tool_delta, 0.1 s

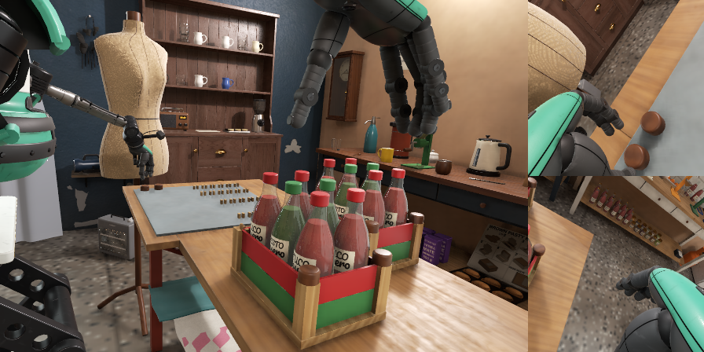R 89 9 332, -1 100 0, 97 1 24, 96, tips 15 -12 123, 21 106 124, 4 106 125, -13 107 122, -28 104 102. L -445 299 1305, 0 100 0, -1 0 -100, 46, tips 14 -16 124, 23 -78 126, 7 -77 125, -10 -40 66, -21 -39 59. Base. Camera 368, 1 21 98, 100 -6 0

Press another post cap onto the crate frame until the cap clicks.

R500500500t500500500i500500500m500500500r500500500 L499501508500500500501t500500500i500500500r500500500l500500500
